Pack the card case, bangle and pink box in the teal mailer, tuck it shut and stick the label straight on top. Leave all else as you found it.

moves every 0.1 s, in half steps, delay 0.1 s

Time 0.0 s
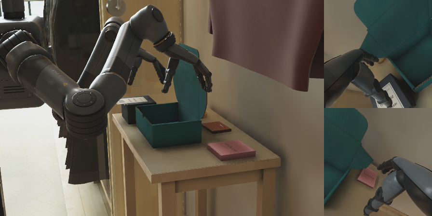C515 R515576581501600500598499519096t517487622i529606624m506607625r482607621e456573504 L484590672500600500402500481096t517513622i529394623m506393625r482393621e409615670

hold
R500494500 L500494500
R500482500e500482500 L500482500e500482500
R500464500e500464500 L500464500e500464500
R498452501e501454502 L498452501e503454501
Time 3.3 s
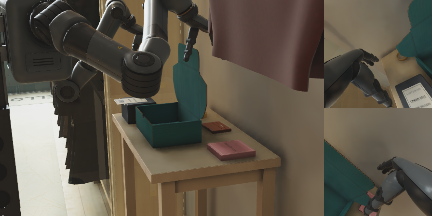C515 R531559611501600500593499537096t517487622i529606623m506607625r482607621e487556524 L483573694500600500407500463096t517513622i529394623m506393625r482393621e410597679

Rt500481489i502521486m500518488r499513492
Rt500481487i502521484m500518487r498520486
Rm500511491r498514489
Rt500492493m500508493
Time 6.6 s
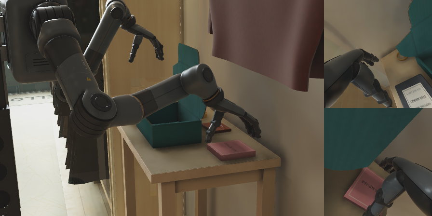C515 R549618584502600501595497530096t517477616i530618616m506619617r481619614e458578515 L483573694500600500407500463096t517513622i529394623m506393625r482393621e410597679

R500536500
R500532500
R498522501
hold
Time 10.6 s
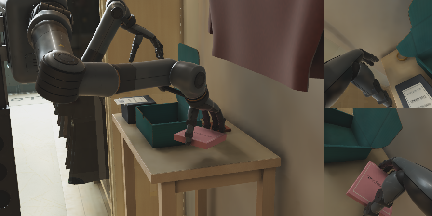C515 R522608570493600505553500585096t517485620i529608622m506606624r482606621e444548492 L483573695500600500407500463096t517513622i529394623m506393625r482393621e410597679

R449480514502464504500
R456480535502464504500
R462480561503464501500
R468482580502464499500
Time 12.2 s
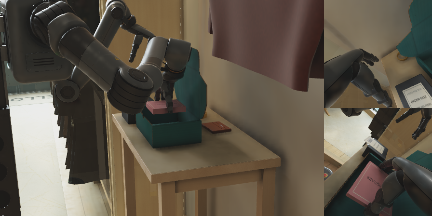C515 R500603631499600502473498596096t517484620i529607622m506605625r482605621e480566523 L483573695500600500407500463096t517513622i529394623m506393625r482393621e410597679

hold
hold
R500522500 L500500500
R500546500
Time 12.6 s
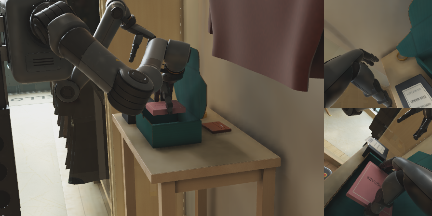C515 R500603631500600503473497596096t517484620i529607622m506605625r482605621e480566523 L483573695500600500407500463096t517513622i529394623m506393625r482393621e410597679

R500562500
R500566500
R500560500
R498552501 L498500501
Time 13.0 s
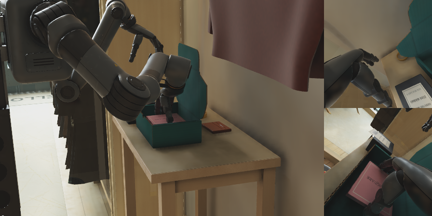C515 R500618631499600502473497596096t517484620i529607622m506605625r482605621e477571524 L483573694500600500407500463096t517513622i529394623m506393625r482393621e410597679

R500538500
R500528500t499504501i500497501m500494500
R500514500t500501500i500499500m500498500r500499500
Rt500499500i500501500m500501501r500501500
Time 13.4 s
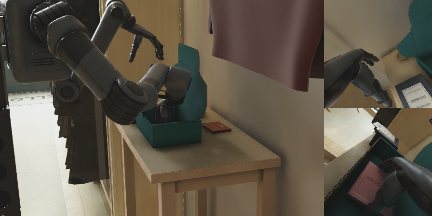C515 R500624631499600503473497596096t517483620i529607622m506605624r482605621e476572525 L483573695500600500407500463096t517513622i529394623m506393625r482393621e410597679

Rt500499499i500502499m500502500r500502500
Rt500499499i500502499m500502500r500502500
Rt500498498i500502498m500503499r500502499
Rt500495498i501505497m500507497r499506496
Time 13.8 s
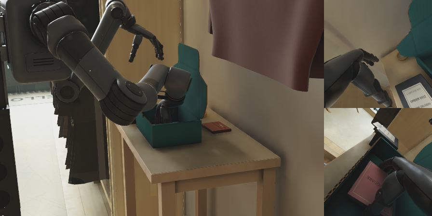C515 R500624631499600503473497596096t517481618i529609621m506607624r482607621e475573525 L483573695500600500407500463096t517513622i529394623m506393625r482393621e410597679

Rt500495498m500509495r499508495
Rt500498499i500504498m500511494r499508496
R500500500t500501500i500502499m500505497
R500496500i500502499
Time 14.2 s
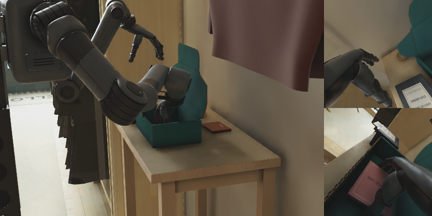C515 R500625631499600503473497596096t517477617i530614618m506617619r481615616e475573525 L483573695500600500407500463096t517513622i529394623m506393625r482393621e410597679

R500476500m500499501
R500450500 L502500499
R502428499
R502418495501500502500t500503502i500498502m500497502r500496502
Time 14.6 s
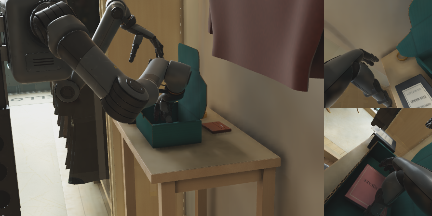C515 R500617631500600503473497596096t517478617i530615618m506617619r481616616e476571524 L483573695500600500407500463096t517513622i529394623m506393625r482393621e410597679

R508422470505500502500t500502501i500499500m500499500
R516438438510500502500t500506502i500497501m500497500
R522464411514500502500t500499500i500497502m500498501
R527486398519500503500t500502501i500496503m500497502
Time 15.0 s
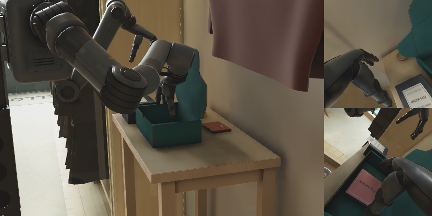C515 R502603622499600508473492596096t517482618i530613619m506614620r481613618e476564517 L483573695500600500407500463096t517513622i529394623m506393625r482393621e410597679

R529502393520500504500t500505502i500494503m500497502e430470431
R531510392519500503500t499500500i500500499m500500501e430480446
R531514392519500503500t500498500i500502499m500501500
R534516395519500503500t500497499 L498500501
